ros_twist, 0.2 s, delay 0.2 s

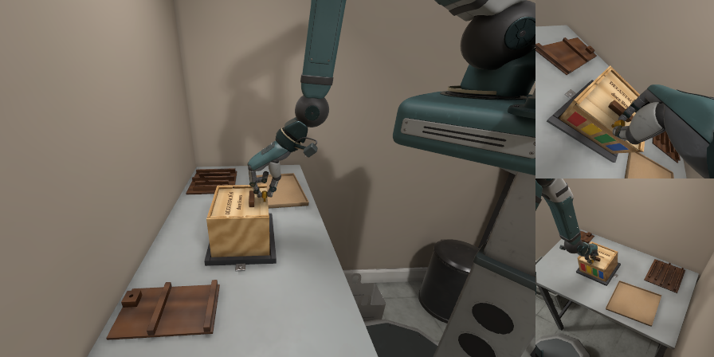R 375 315 943, 3 -6 -100, 67 75 -2, 2, tips 15 34 124, 16 60 126, 6 43 69. Base. Camera -87 677 1254, 71 -57 -42, -63 -78 -1

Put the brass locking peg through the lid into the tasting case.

twist: {linear: {x: -0.007, y: 0.000, z: -0.016}, angular: {x: 0.00, y: 0.00, z: 0.00}}
gripper: {position: 0.000}
thumb: {thumb_x: 0.000, thumb_y: 0.000, thumb_z: 0.000}
index: {index_x: 0.000, index_y: 0.000, index_z: 0.000}
middle: {middle_x: 0.000, middle_y: 0.000, middle_z: 0.000}
cmd_vel: {linear: {x: 0.000, y: 0.000}, angular: {z: 0.00}}
